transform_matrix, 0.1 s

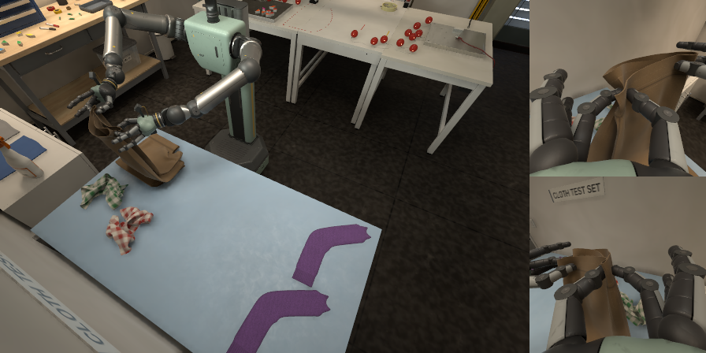R 833 -39 1171, 90 44 -7, 44 -90 0, 2, tips 0 -22 144, 23 78 145, 0 -3 143, -23 78 145. L 853 108 1139, 78 -62 -7, -62 -78 -1, 1, tips 0 20 144, 23 -78 145, 0 2 145, -23 -77 146. Base. Camera 1204 968 1824, -52 -30 -80, -49 87 0
right matrix: 0.058 0.441 0.896 0.833 0.034 -0.898 0.439 -0.039 0.998 0.005 -0.067 1.171; gripper: 0.002; thumb: 0.000 -0.022 0.144; index: 0.023 0.078 0.145; middle: 0.000 -0.003 0.143; ring: -0.023 0.078 0.145
left matrix: 0.052 -0.624 0.779 0.853 -0.052 -0.781 -0.622 0.108 0.997 -0.008 -0.073 1.139; gripper: 0.001; thumb: 0.000 0.020 0.144; index: 0.023 -0.078 0.145; middle: 0.000 0.002 0.145; ring: -0.023 -0.077 0.146
base: 0.000 0.000 0.000

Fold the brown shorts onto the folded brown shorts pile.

right matrix: 0.062 0.421 0.905 0.844 0.036 -0.907 0.419 -0.045 0.997 0.007 -0.072 1.158; gripper: 0.000; thumb: 0.000 -0.008 0.139; middle: 0.000 -0.020 0.132
left matrix: 0.054 -0.593 0.804 0.862 -0.049 -0.805 -0.591 0.103 0.997 -0.007 -0.073 1.130; gripper: 0.000; thumb: 0.000 0.006 0.139; index: 0.023 -0.078 0.146; middle: 0.000 0.023 0.132; ring: -0.023 -0.078 0.145
